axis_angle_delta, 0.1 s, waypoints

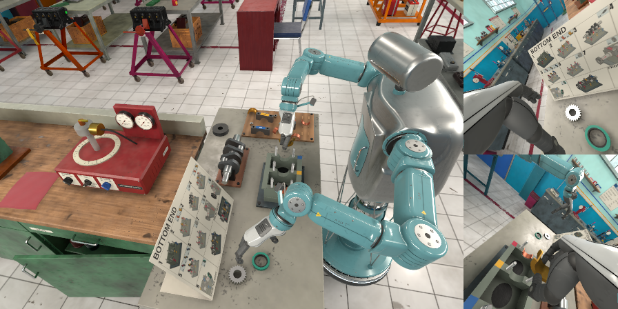R 440 112 215, 1 -1 -100, 14 99 -1, 12, tips 17 27 107, 17 65 108, 6 44 63. L 491 547 198, 0 0 -100, -81 -58 0, 96, tips 15 12 123, 21 -106 124, 4 -106 125. Base. Camera 434 907 938, 20 -69 -70, -98 -21 -7

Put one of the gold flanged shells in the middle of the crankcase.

right position: 0.6 2.6 -8.7; rotation: 0.00 -0.02 1.00 9.4; gripper: 0.0; thumb: 0.1 0.6 -0.3; index: 0.1 -0.7 -0.3; middle: 0.0 0.0 0.0
left position: 0.0 0.0 0.1; rotation: -0.25 -0.14 -0.96 0.2
base: 0.0 0.0 0.0
